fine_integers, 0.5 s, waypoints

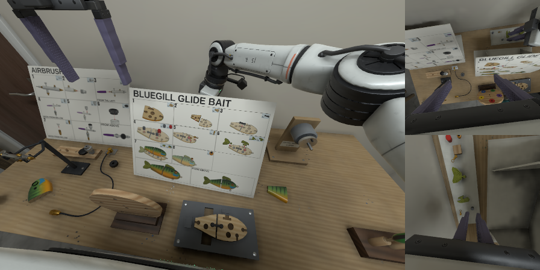R 588 54 91, 5 19 -98, -96 28 1, 21. L 440 296 322, 0 0 -100, 0 -100 0, 128. Base. Head 7 46. Camera 150 10 458, 69 8 -72, 12 -99 0
58754,5383,9126,-17934,23870,1801,2073,44012,29561,32234,31405,19,11,12800,0,0,0,1213,8032

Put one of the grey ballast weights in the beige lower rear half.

59062,6349,2742,-17774,23803,1843,2073,43953,29520,32264,31405,18,10,12800,-14,1,-1,1191,8039
